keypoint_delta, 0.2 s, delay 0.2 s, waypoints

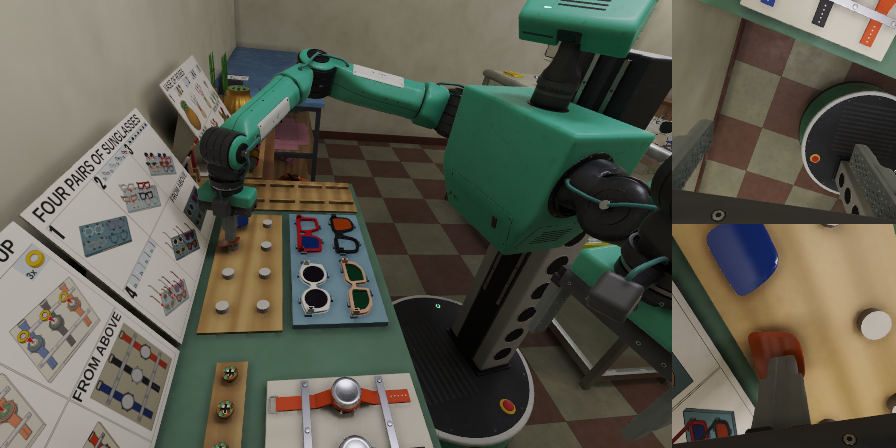R -185 495 640, -1 100 1, 99 1 -14, 0. L 292 301 215, 0 100 0, -30 0 95, 110. Base. Camera 524, 6 57 82, 99 -11 0

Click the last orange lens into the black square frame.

R503512498502500500502500500 L500500500500500500500500500
